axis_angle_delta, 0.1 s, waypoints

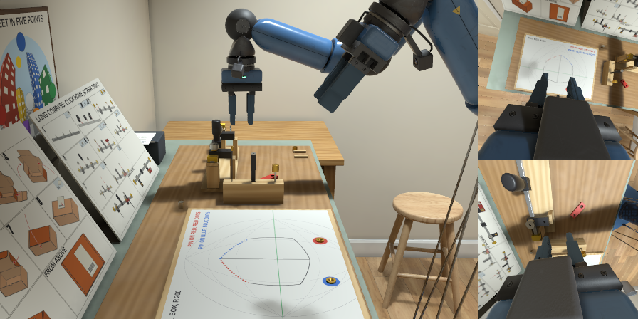R 601 -163 182, 1 0 -100, -99 -12 -1, 32. L 458 257 320, 59 0 -81, 0 -100 0, 40. Base. Camera 574 1010 475, 3 -95 -32, -100 -3 -1

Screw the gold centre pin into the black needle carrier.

right position: -1.0 1.3 -0.3; rotation: 0.01 0.00 1.00 11.8
left position: 0.0 0.0 0.0; rotation: 0.49 -0.37 -0.79 0.5
base: 0.0 0.0 0.0
